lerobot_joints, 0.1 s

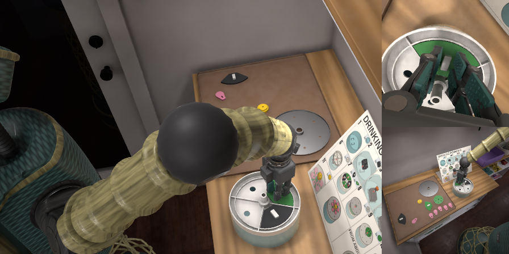R joints 157 33 -2 125 -50 -39 38, 571 -383 112, -1 1 -100, -19 -98 -1, 21. Torso joints 628. Base. Camera 90 -832 1142, 33 59 -74, 76 -63 -16
{"j1.pos": 156.9, "j2.pos": 33.3, "j3.pos": -1.8, "j4.pos": 124.9, "j5.pos": -50.0, "j6.pos": -39.4, "j7.pos": 37.9, "grip.pos": 19, "t1.pos": 628.2, "forward.pos": 0.0, "left.pos": 0.0, "turn_left.pos": 0.0}

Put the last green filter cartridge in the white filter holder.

{"j1.pos": 157.3, "j2.pos": 32.3, "j3.pos": 0.6, "j4.pos": 124.1, "j5.pos": -47.8, "j6.pos": -41.5, "j7.pos": 38.4, "grip.pos": 19, "t1.pos": 628.4, "forward.pos": 0.0, "left.pos": 0.0, "turn_left.pos": 0.0}
